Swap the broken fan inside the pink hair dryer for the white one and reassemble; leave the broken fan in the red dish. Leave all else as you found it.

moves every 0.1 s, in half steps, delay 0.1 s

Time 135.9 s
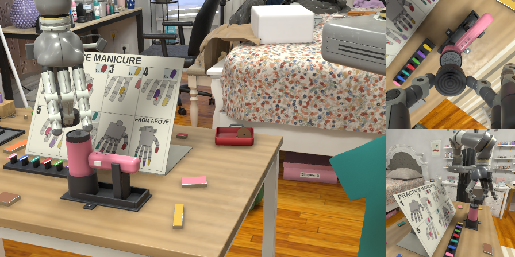C521 R429593518500600500535500406053t500461676i530602674m500537678r470606672e519494545

R522526509
R511520503
R503512500
hold
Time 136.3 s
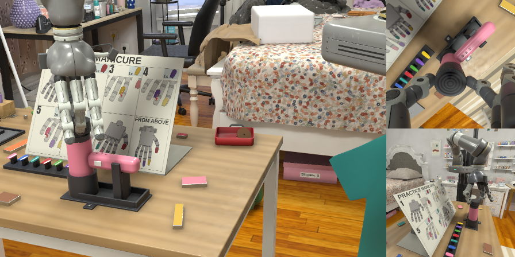C521 R432598519500600500535500406053t500461676i530602674m500537678r470606672e520494548

hold
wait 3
R501498501
hold
hold
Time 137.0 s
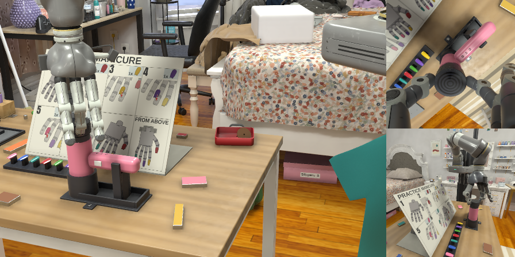C521 R432598519500600500535500406053t500461676i530602674m500537678r470606672e520494548

R500500500
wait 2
R500500500
R500504500
R500506500
R500506500
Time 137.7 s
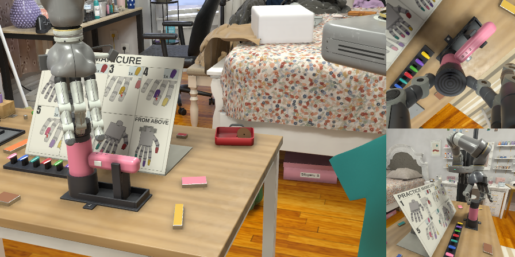C521 R432599519500600500535500406053t500461676i530602674m500537678r470606672e520495548

R500506500
R500506500
R500508500
R500508500
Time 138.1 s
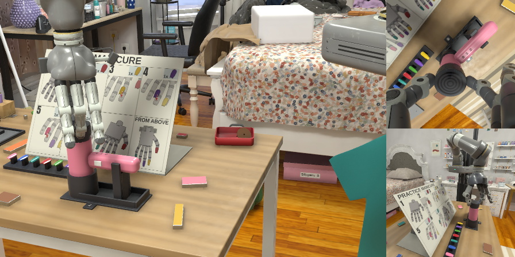C521 R432600519500600500535500406053t500461676i530602674m500537678r470606672e520496548

hold
R500500500
hold
hold
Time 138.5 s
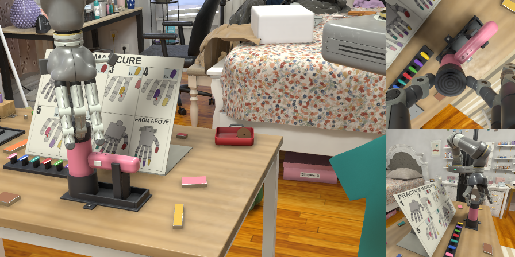C521 R432600519500600500535500406053t500461676i530602674m500537678r470606672e520496548

hold
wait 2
R503502500500542500500t500512497m500480495r500503498e501480477
R501500501500586500500t500521495i500508495m500468490r500504497e500472465
R500500500500600500500t500525493i500507495m500461486r500503498
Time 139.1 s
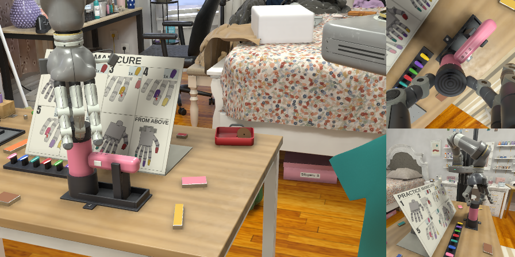C521 R432600519500600500513500401052t500461675i530602674m500537678r470607671e520493544

R500500500500598500500i500506496r500502499
R501500501500598500500t500526492i500503498m500461486
R500500500500598500500i500503498r500501499
R500500500499598499500
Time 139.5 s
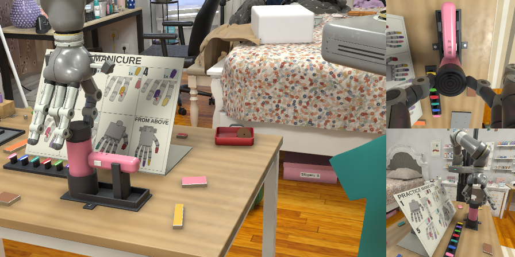C521 R432600519500600500440500420051t500462675i530605672m500536678r470608670e520491540

R500500500499598499500r500499501
R500500500500598500500t500525493r500496502
R501500501500598500500
R503500500500598500500
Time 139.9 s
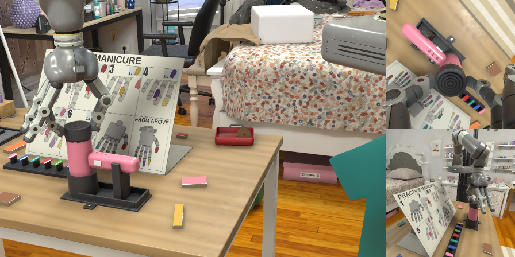C521 R432600519500600500401500484051t500462675i530605672m500536678r470605672e520489537

R503500500499596499500r500496502
R501500499499598499500
R501500499500602497500r500496502
R503500500500602497500e499498484
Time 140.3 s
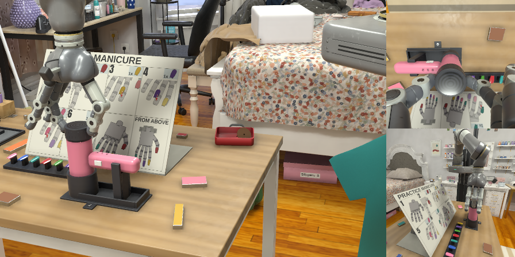C521 R432600519500600499418500557051t500462675i530605672m500536678r470601674e520488532

R501500499500602500500r500497501
R503500500500602500500
R501502499499602499500r500497501
R501502499499604499500r500496501
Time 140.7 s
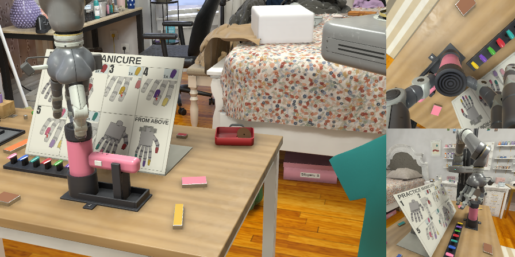C521 R432600519500600500484500599051t500462675i530605672m500536678r470598675e520487528

R503502500500602500500
R501502499500602500500
R501502499500602500500
R501502499499604499500
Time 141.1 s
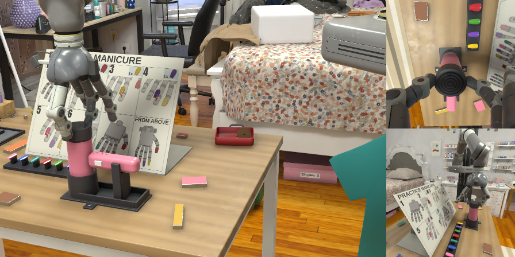C521 R432601519500600500559500580051t500462675i530605672m500536678r470594676e520487522

R501500499499604499500
R501500499500582500500t500514497i500502499m500477494
R501500499501540501500t500501500i500501500m500498500e502498496
Rt500499500m500501500
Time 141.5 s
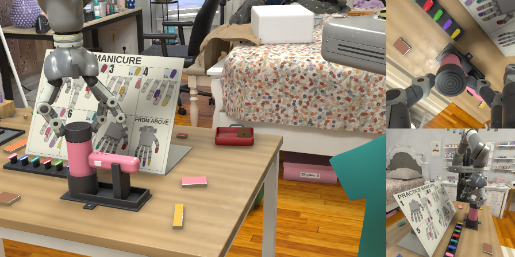C521 R432601519500600500596500529051t500462675i530605672m500536678r470594676e520487518

Rt500498500m500503500
R501502499500480500500t500497500m500503500
R501500499500440500500t500494500i500505497m500506500r500507497
R500500503500408500500t500494500i500508495r500515492
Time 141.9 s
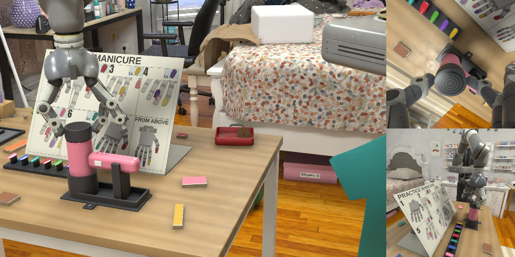C521 R432601519500600500593500536058t500458676i530605672m500540678r470594676e520487520

R500498503499398501500t500496500i500513490r500522488
R500500500499400501500i500509493m500501500r500517489
R500498500500400500500r500513491
R500500500500400500500i500512490r500510492
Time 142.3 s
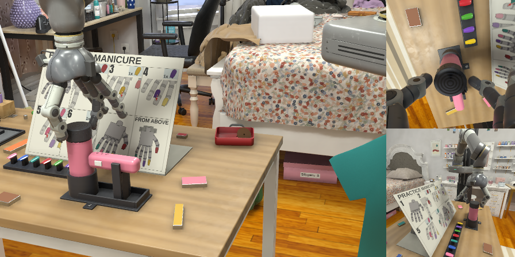C521 R432601519500600500541500591067t500454676i530613667m500544678r470615664e520487525

R500500500500400500500i500512490
R500500500500400500500i500510492r500505496
R500498500499400501500i500505496
R500500500499400501500i500503497
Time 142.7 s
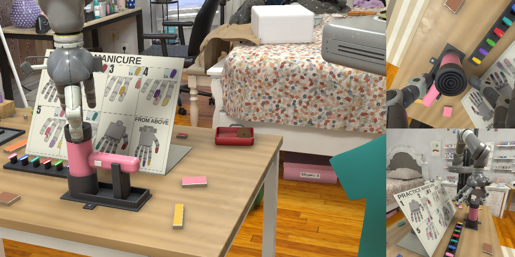C521 R432601519500600500465500594067t500454676i530623659m500544678r470624657e520487530

R501500501500400500500
R501500499500400500500i500502498
R500498500500400500500i500504496
R501500501500400500500i500504496
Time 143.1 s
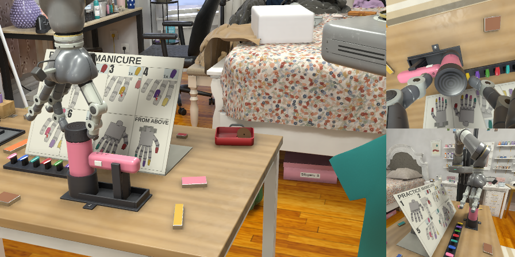C521 R432601519500600499409500541067t500454676i530622660m500544678r470625657e520489534

R501500501500400500500e498510524
R500500500500400500500i500504496
R499500501501400501500
R500500500501400501500
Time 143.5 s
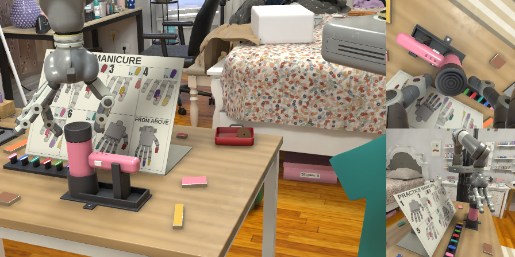C521 R432601519500600500406500465067t500454676i530622660m500544678r470625657e520490539

R500498500500400500500
R500500500500402500500
R500500500500404500500
R503500500500420500500
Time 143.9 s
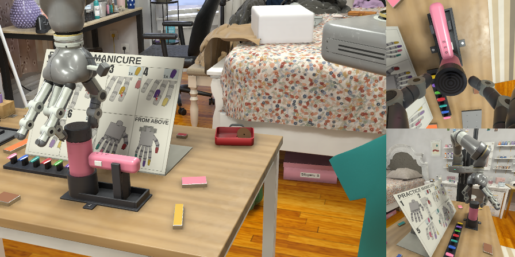C521 R432601519500600500458500409067t500454676i530622660m500544678r470625657e520492542

R500500500500458500500
R500500500
hold
hold
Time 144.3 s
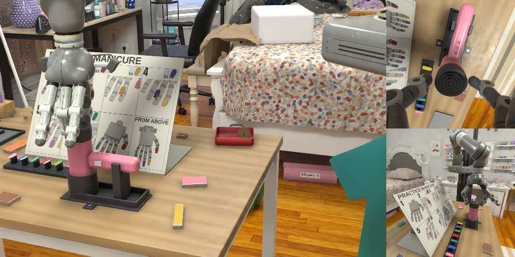C521 R432601519500600500485500401067t500454676i530622660m500544678r470625657e520492542

R500500500500500500500t500505500i500503497m500495500
R500500500
Rt500505500m500495500
Rt500505500m500495500
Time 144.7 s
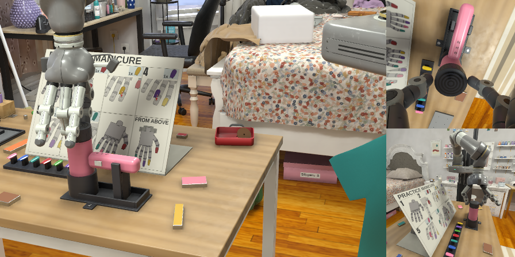C521 R432601519500600500485500401060t500457676i530621660m500540678r470625657e520492542

Rt500505500m500495500
R500498500500508500500t500505500m500499500
R500500500500542500500t500504499i500503497m500493498r500499501
R500500500500578500500t500513497i500500499m500478494r500495504
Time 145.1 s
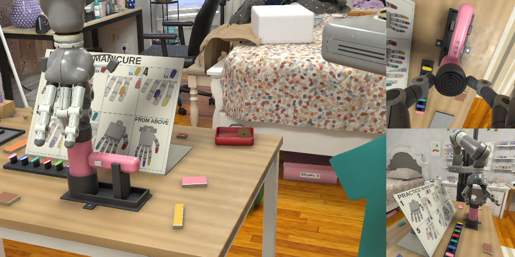C521 R432601519500600500478500403055t500460676i530621660m500539678r470625657e520492542

R500500500500594500500t500522494i500497503m500464488r500493506e500494492
R501500501500598500500t500525493i500494505m500462487r500493506
R501498501500598500500t500526492i500494505m500462486r500492506
R501498499500596500500i500493505r500492506
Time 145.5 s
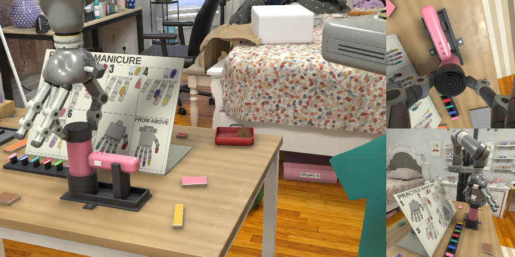C521 R432601519500600500419500442051t500461676i530616665m500536677r470618663e520490539

R501498499500596500500i500494504r500492506
R501498501499596499500i500496503r500492505
R500498500499596499500i500495503r500492505
R500498500500596500500
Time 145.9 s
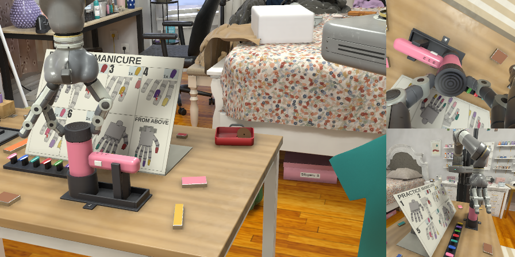C521 R432601519500600500400500503051t500462675i530609669m500536677r470610669e520489536

R501498499500596500500i500498501r500493504e499496487
R503498500500596500500i500497501
R501498501500596500500i500496502
R501498499499598499500
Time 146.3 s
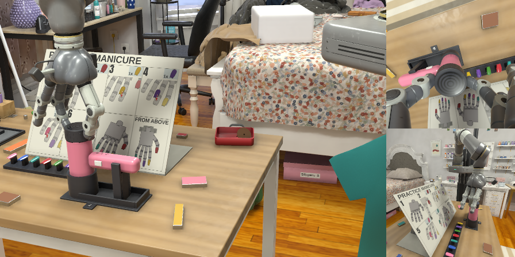C521 R432601519500600500429500571051t500462675i530605672m500536677r470601674e520488532

R501500499499596499500i500495503r500498501
R500500500500596500500
R500498500500596500500
R501500499499596499500
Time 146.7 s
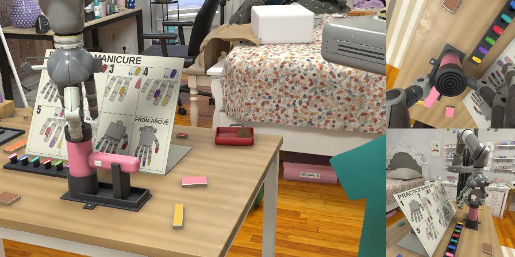C521 R432601519500600500507500600051t500462675i530599675m500536677r470599675e520487526

R500500500499596499500
R500498500500590500500t500519495m500470491r500499500
R501498499500554500500t500507499m500490498
R501498499500516500500t500499500m500501500r500501500
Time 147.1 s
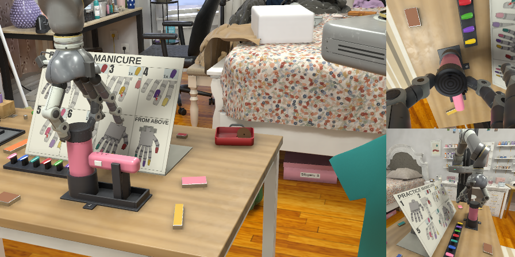C521 R432601519500600499569500573051t500462675i530598675m500536678r470598675e520487522

R500500500t500498500m500502500r500501500
R500500500500494500500t500497500m500503500
R503500500500458500500t500496500m500503500e501498518
R501500501500420500500t500494500i500513492m500505500r500512492
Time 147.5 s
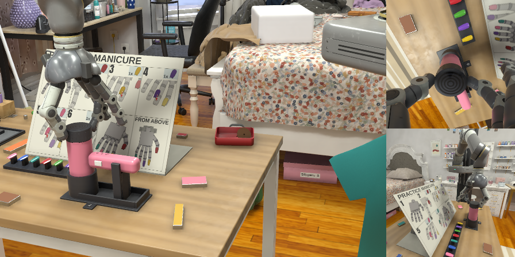C521 R432601519500600500566500575058t500459676i530598675m500540678r470599675e520487523

R500498503499406501500i500519488r500519488
R500500500499404501500t500497500i500519487r500520487
R500500500500404500500i500513490r500514489
R500500500500402500500i500509492r500507494
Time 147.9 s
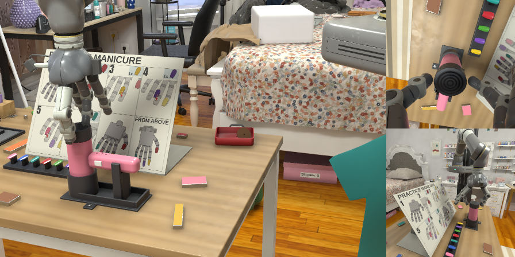C521 R432601519500600499509501600066t500454676i530615665m500543678r470616664e520487527

R500500500500404500500r500505496
R501498501500404500500i500504497r500503497
R501498501499404501500i500502498r500505496
R500500500499404501500
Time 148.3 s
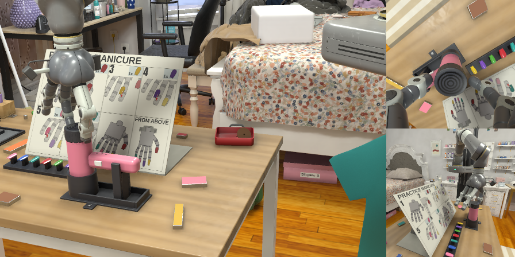C521 R432601519501600500438500579066t500454676i530624658m500544678r470622660e520488531

R501500501500404500500
R500500500500404500500i500504496
R500500500500404500500i500505496
R500500500500404500500e501510521
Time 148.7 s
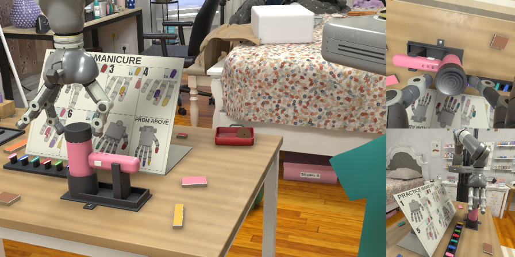C521 R432601519500600500400500506066t500454676i530620661m500544678r470624657e519490536

R501500501501404501500i500504496
R501500501500404500500i500501499
R500498500500404500500
R500500500500404500500
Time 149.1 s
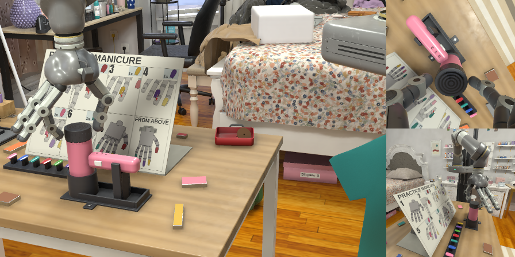C521 R432601519500600500423500436066t500454676i530625657m500544678r470624657e520491540

R500500500500404500500
R500500500500410500500
R500500500500446500500
R500500500500482500500
